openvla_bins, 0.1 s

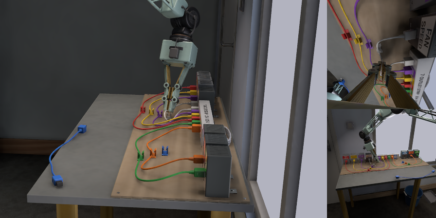R 22 -10 1766, -18 98 -12, 93 13 -34, 3. Base. Camera 1330, 3 -96 -27

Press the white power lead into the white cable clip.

128 129 129 128 128 128 0 128 128 128
